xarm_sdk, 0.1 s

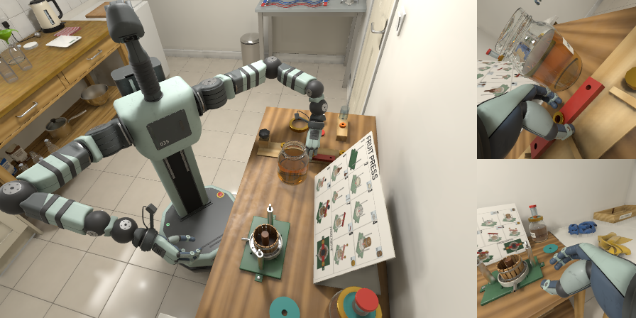R 520 -117 151, 5 82 -56, 100 -7 -1, 30, tips 12 18 104, 20 61 106, 5 61 105, -8 34 55. L 368 474 30, 0 0 -100, -68 74 0, 42, tips 13 -11 105, 20 -66 105, 5 -66 105, -8 -33 55. Base. Camera 920 -127 894, -61 29 -74, 53 84 -10
right.set_servo_cartesian([520.1, -117.1, 151.1, -179.1, -55.6, 85.3])
right.set_gripper_position(315)
right.move_thumb(12.1, 18.1, 104.5)
right.move_index(20.4, 60.6, 105.6)
right.move_middle(4.9, 60.5, 105.3)
right.move_ring(-8.3, 33.6, 55.2)
left.set_servo_cartesian([367.7, 473.9, 30.2, 179.9, 0.3, -137.4])
left.set_gripper_position(441)
left.move_thumb(12.8, -11.5, 104.6)
left.move_index(20.0, -65.7, 105.3)
left.move_middle(5.3, -66.1, 105.3)
left.move_ring(-8.4, -33.4, 54.9)
base.move(0.0, 0.0, 0.0)

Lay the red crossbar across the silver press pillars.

right.set_servo_cartesian([520.0, -117.1, 151.2, -179.1, -55.7, 85.3])
right.set_gripper_position(317)
right.move_thumb(12.2, 17.9, 104.5)
right.move_index(20.4, 60.7, 105.6)
right.move_middle(4.9, 60.4, 105.3)
right.move_ring(-8.7, 33.4, 55.2)
left.set_servo_cartesian([367.3, 473.9, 20.3, 179.9, 0.3, -137.4])
left.set_gripper_position(356)
left.move_thumb(12.7, -14.6, 104.6)
left.move_index(20.0, -60.7, 105.3)
left.move_middle(5.3, -61.1, 105.3)
left.move_ring(-8.4, -32.9, 54.6)
base.move(0.0, -0.1, 0.0)
